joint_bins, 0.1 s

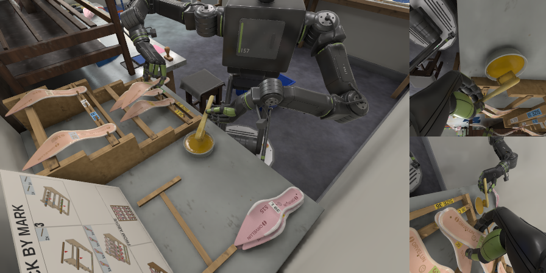R joints 76 112 -69 129 121 -55 -74, 322 -368 953, 44 -13 -89, 23 97 -3, 43, tips 16 14 126, 21 71 125, 5 72 125, -10 40 66, -22 39 60. L joints 59 23 -66 109 -96 60 -2, 395 -131 906, 11 -99 -6, 28 -3 96, 4, tips 14 -38 124, 21 -55 122, 4 -59 125, -12 -55 120, -28 -65 110. Torso joints 329. Base. Camera 924 -16 1387, -65 -16 -75, -23 97 -1

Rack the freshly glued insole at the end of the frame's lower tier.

129 140 124 127 130 129 125 74 128 128 128 128 128 128 128 128 128 128 128 128 128 128 128 128 128 128 128 128 128 128 0 128 128 128 128 128 128 128 128 128 128 128 128 128 128 128 128 128 128 128
